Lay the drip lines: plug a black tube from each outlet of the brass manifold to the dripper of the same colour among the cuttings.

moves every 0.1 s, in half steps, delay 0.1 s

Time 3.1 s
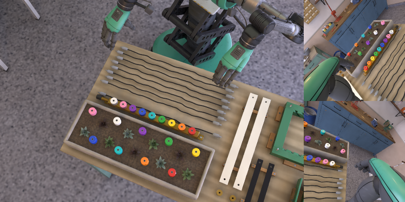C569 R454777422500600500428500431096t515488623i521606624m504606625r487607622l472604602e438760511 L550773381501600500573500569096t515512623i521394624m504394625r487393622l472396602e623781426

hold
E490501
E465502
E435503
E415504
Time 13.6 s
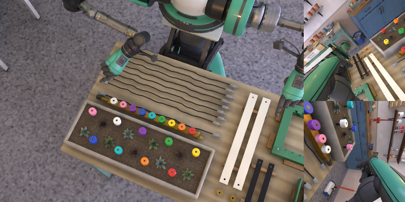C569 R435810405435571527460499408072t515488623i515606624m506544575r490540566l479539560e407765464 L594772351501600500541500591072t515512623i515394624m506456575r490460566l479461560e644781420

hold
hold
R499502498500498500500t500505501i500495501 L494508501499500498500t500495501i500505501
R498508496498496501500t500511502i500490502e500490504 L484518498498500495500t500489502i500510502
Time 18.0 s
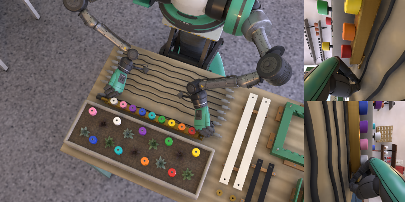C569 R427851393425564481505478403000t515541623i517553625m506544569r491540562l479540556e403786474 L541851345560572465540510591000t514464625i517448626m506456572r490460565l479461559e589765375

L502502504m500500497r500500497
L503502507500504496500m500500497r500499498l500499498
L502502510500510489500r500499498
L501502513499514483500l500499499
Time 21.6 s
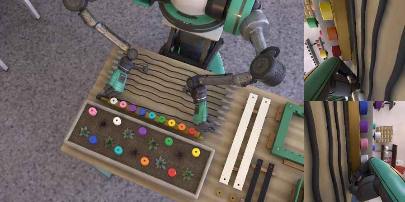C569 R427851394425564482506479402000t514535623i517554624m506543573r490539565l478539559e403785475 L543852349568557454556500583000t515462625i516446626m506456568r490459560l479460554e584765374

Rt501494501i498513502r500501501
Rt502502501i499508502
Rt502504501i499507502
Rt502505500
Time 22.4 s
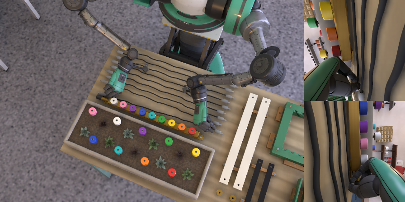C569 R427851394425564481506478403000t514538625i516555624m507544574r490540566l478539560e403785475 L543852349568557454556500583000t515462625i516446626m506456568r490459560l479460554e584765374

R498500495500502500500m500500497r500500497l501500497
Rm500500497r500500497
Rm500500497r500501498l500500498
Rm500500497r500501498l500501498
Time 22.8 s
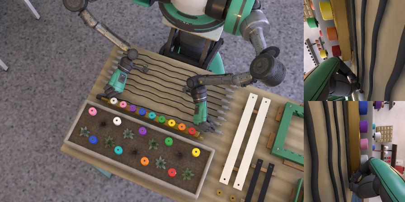C569 R427851393425564482505478403000t515541624i517553624m507544570r490540562l479539557e403786474 L543852349568557454556500583000t515462625i516446626m506456568r490459560l479460554e584765374

hold
Rt501501499i500501500m500500501r500500501l500500501
Rt500495500i499506501m500500502r500500502l500499503
Rt500492501i499508501m500501504l500499504
Rt500492501i499509502m500500502r500500502
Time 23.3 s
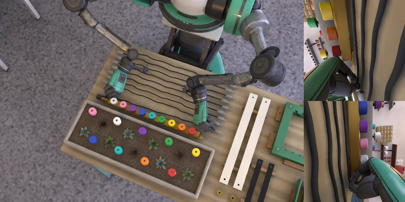C569 R427851393425564482505478403000t515539624i517553624m507544569r490541562l478540557e403786474 L543852349568557454556500583000t515462625i516446626m506456568r490459560l479460554e584765374

Rt500493501i498511502m500500502r500500502
Rt500494501i498512502m500500502r500500502
Rt501494501i498513502r500500502
R498494495t502495501i498515503m500500501
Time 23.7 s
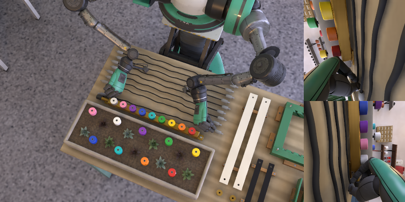C569 R427851394425564482505478403000t514534624i517554624m507544573r490541564l478539559e403786475 L543852349568557454556500583000t515462625i516446626m506456568r490459560l479460554e584765374

R497476493i497516503m500499501
R496458491i498516503
R496448491t500501500i497516502
R500458496t500503500i499507501
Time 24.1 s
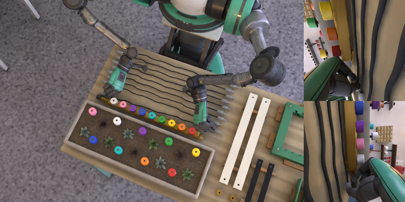C569 R427846393425564481506478403009t515529625i515563626m507544574r490541566l478539559e402784476 L543852349568557454556500583000t515462625i516446626m506456568r490459560l479460554e584765374

R499476498i500496500
R500492500i501492499
R500498500i501492499
hold
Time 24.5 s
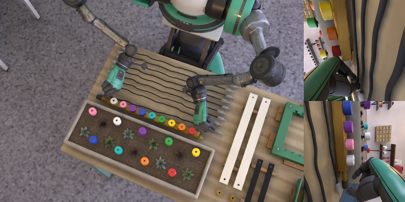C569 R427841393425564482505478402008t515532625i515566626m507543574r490541566l478539559e402782478 L543852349568557454556500583000t515462625i516446626m506456568r490459560l479460554e584765374

R500504500499500498500
R502520504501496493500e499498507
R502534505501494488500
R502536504501494487500
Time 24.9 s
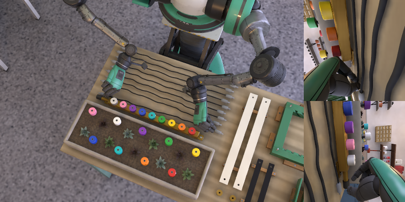C569 R427843393427566481506478403006t515532625i515562626m507543574r490541566l478539559e402782479 L543852349568557454556500583000t515462625i516446626m506456568r490459560l479460554e584765374

R501532502501494488500
R500526500501496493500
R502524499t500505500i501496500
R503514492t499506500i500497501
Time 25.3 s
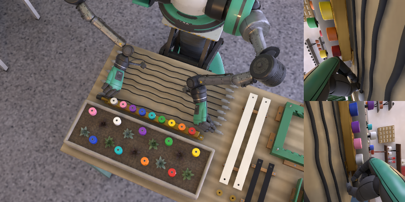C569 R427849394433571479507478403004t515532625i516558625m507543574r490541566l478539559e401784482 L543852349568557454556500583000t515462625i516446626m506456568r490459560l479460554e584765374

R500504489t501506500i500496501
R499504494t502506500i500502500
Rt502504499i501497499
Rt502509497i502491497m500500499r500500499l501500499
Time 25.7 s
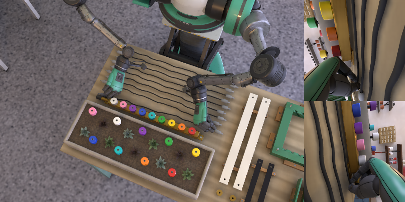C569 R427851393433571479508478403000t514538625i516555626m507543574r490541566l478539559e401784480 L543852349568557454556500583000t515462625i516446626m506456568r490459560l479460554e584765374

Rt502509497m500500497r500500497l501500497 Lt501487496i502512496
Lm500500499l500500499
Ri501492497m500500497r500500497 Lt501489497i502511497
Rt500505498m500500498l500500499 Lt501488496
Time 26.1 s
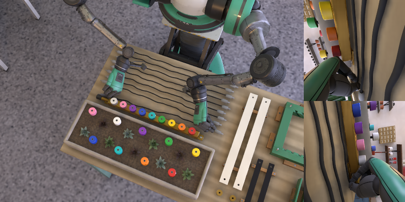C569 R427851393433571479508478403000t515542624i517554626m507543572r490541563l479539557e401784480 L543852349568557454556500583000t515462625i516446626m506456567r490459560l478460554e584765374

Rt500501499i500497498m499500500r499500500l500501500 Ll501500500
Rt500494500i500504500m500500503r500500502l500500502
Rt500491501i499508500m500500504l500500503 Lm500500501
Rt500491501i499509501m500500502r500500502l500499502 Ll500500501
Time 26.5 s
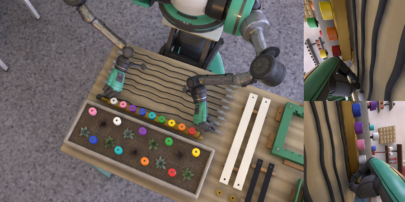C569 R427851393433571479508478403000t515540624i516554625m506543571r490540563l479540557e401784481 L543852349568557454556500583000t515461625i516445626m506456567r490459560l479460554e584765374

Rt500491501i499510501m500500501r500500502l500500502
Rt500491502i498511502
Rt501492502i498513502
R498496495t502492502i498514503
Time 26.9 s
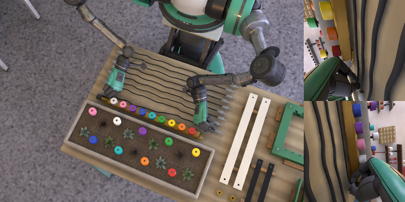C569 R427851393433571479508478403000t514535623i517554624m506543574r490540565l478539560e401784481 L543852349568557453556501583000t515461625i516445626m506456568r490459560l478460554e584765374

R499478494i498515503
R499460492t503493501i498516502
R498450490t501500500i498516502
R499456494t500504499i498511501e499480507
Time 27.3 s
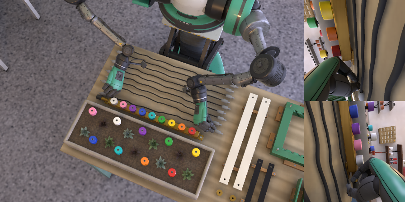C569 R427847393433571479508478403009t516528625i516560625m506543574r490540566l478539560e401783483 L543852349568557454556500583000t515461625i516445626m506456568r490459560l478460554e584765374

R499476498i500495500
R500492500t499503500i501491500
Ri501492499
hold
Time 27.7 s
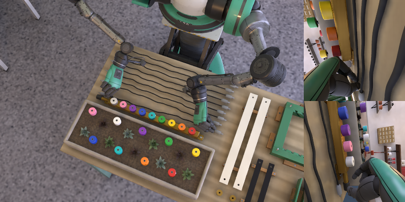C569 R427841393434572479508479403008t515531624i515566626m507543574r490540566l478539560e401781484 L543852349568557454556500583000t515461625i516445626m506456568r490459560l478460554e584765374

R500506500
R500520504501498493500
R499534507501496487500
R498536505501496487500
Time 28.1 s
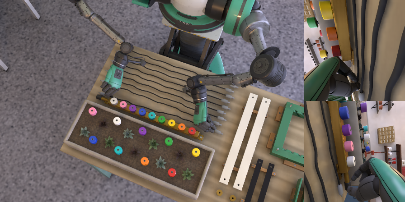C569 R427843393435573479508479403006t515532625i516562625m507543574r490540566l478539560e401781484 L543852349568557454556500583000t515461625i516445626m506456568r490459560l478460554e584765374

R497532503501498488500
R500526500
R504520498t500505500i500498501
R503512492t500506500i500498501
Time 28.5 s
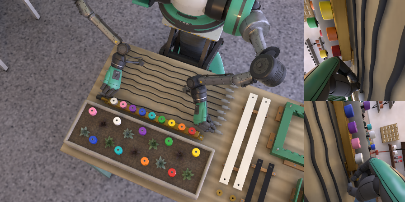C569 R427850394441578478508478403005t515532625i516559625m507543574r490540566l478539560e401783488 L543852349568557454556500583000t515461625i516445626m506456568r490459560l478460554e584765374

R500506489t502506500i500497501
Rt503507499i501495500
Rt502503499i500499500
Rt502508498i501494498m500500499r500500499l501500499
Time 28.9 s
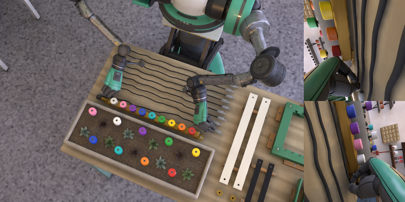C569 R427850393441578478508478403000t513538625i516555626m506543574r490540566l478539560e401783486 L543852349568557454556500583000t515461625i516445626m506456568r490459560l478460554e584765374

Rt502509497i501492497m500500497r500500497l501500497
hold
Rt501506498m500500497r500500497l500500497
R500504500m500500497r500501498
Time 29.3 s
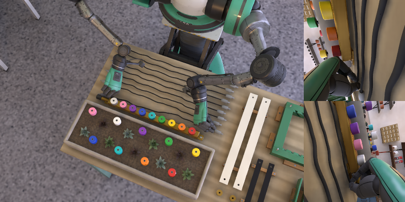C569 R427851393441578478508478403000t515542623i516554625m507543571r490540563l479539558e401783486 L543852349568557454556500583000t515461625i516445626m506456568r490459560l478460554e584765374

R502504504503502503500r500501498l500501498
R503504507507506506500
R507506510511514510500m500500499
R509506511514522518500e509498431
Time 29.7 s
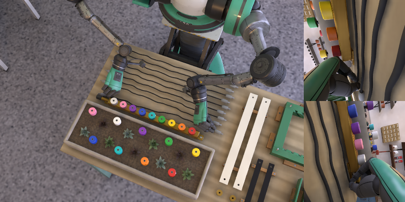C569 R428851394439577480507480402000t515543623i516555625m507544569r490541561l479540555e401783484 L543852349568557454556500583000t515461625i516445626m506456568r490459560l478460554e584765374

R511506510518524521500t500505498
R511506510519526522500m500500499r500500499l500500499
R511506510519528522500t500504499
R509506511519526522500
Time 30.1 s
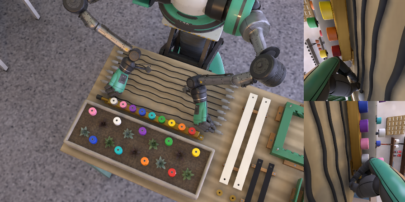C569 R429851396427569499492491401000t515543623i516555626m507544568r490541560l479540555e404784468 L543852349568557454556500583000t515461625i516445626m506456568r490459560l478460554e584765374

R507506510516520517500
R505504507512514512500
R502504504t500505498
hold
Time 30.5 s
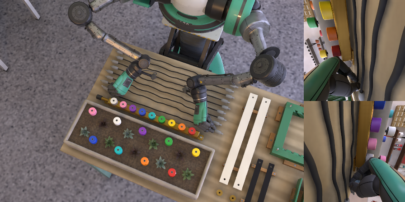C569 R431851399421558517478499403000t515543624i516555625m507544567r490541560l478540554e409787456 L543852349568557454556500583000t515461625i516445626m506456568r490459560l478460554e584765374

Rt501506498i502491497
Rt501507498i502490497m500501499r499501499l500500499
hold
Rt500501499i500495498m500500501r500500501l501500501
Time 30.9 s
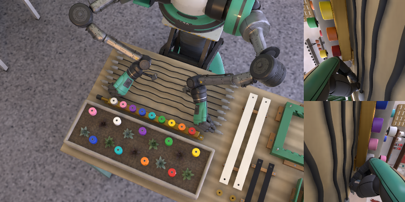C569 R431851399420558518477499403000t515544623i517555626m507544567r490541559l478540554e410787456 L543852349568557454556500583000t515461625i516445626m506456568r490459560l478460554e584765374

Rt500493500i499503499m500499505r500500503l501498503
Rt500489501i499507500m500498505r500498506l501499506
Ri499507500m500499504r500499505
Ri499507501m500500502r500499503l500500503
